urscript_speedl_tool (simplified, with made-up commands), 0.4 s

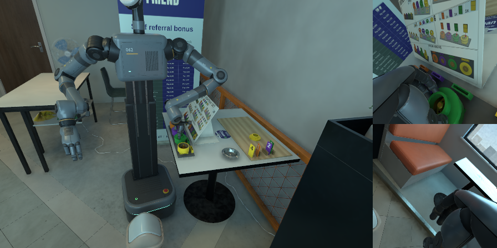R -480 570 710, -2 100 0, 45 1 -89, 34, tips 17 22 123, 26 72 125, 6 72 124, -13 40 67. L -10 660 1065, 0 100 0, -15 0 -99, 38, tips 19 -19 123, 26 -75 124, 6 -72 124, -13 -41 58. Base. Camera 1484, 2 48 88, 100 -5 0

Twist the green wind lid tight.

right: speedl(in_tool([0.000, 0.000, 0.000, 0.00, 0.00, 0.00]), a=5)
right: rq_move(163)
right: set_thumb([0.000, 0.000, 0.000])
right: set_index([0.000, 0.000, 0.000])
right: set_middle([0.000, 0.000, 0.000])
right: set_ring([0.000, 0.000, 0.000])
left: speedl(in_tool([0.001, 0.000, 0.001, 0.00, 0.01, 0.86]), a=5)
left: rq_move(192)
left: set_thumb([0.000, 0.000, 0.000])
left: set_index([0.000, 0.000, 0.000])
left: set_middle([0.000, 0.000, 0.000])
left: set_ring([0.000, -0.004, -0.003])
set_base([0.000, 0.000, 0.000])
